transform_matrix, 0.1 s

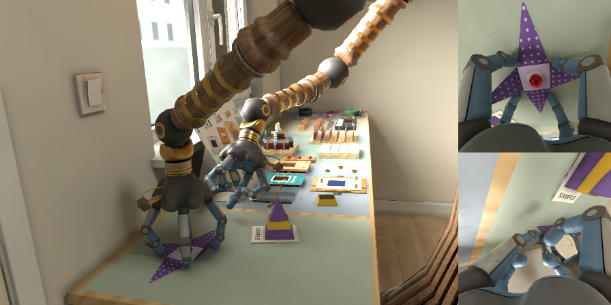R 634 235 53, 18 59 -79, 23 75 62, 14, tips 0 0 178, 34 0 132, 0 34 132, -34 0 132. L 691 420 18, 0 0 -100, 92 39 0, 105, tips 0 62 179, 63 4 179, 0 -62 179, -63 -4 179. Base. Camera 355 1177 444, 27 -93 -25, -96 -26 -7
right matrix: -0.958 0.227 0.176 0.634 0.287 0.754 0.591 0.235 0.001 0.616 -0.788 0.053; gripper: 0.014; thumb: 0.000 0.000 0.178; index: 0.034 0.000 0.132; middle: 0.000 0.034 0.132; ring: -0.034 0.000 0.132
left matrix: -0.388 0.921 -0.003 0.691 0.922 0.388 -0.004 0.420 -0.002 -0.004 -1.000 0.018; gripper: 0.105; thumb: 0.000 0.062 0.179; index: 0.063 0.004 0.179; middle: 0.000 -0.062 0.179; ring: -0.063 -0.004 0.179
base: 0.000 0.000 0.000

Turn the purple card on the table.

right gripper: 0.015; middle: 0.000 0.035 0.132; ring: -0.035 0.000 0.132
left matrix: -0.403 0.915 -0.003 0.692 0.915 0.403 -0.004 0.420 -0.003 -0.005 -1.000 0.030; gripper: 0.094; thumb: 0.000 0.055 0.179; index: 0.056 0.000 0.179; middle: 0.000 -0.055 0.179; ring: -0.056 0.000 0.179
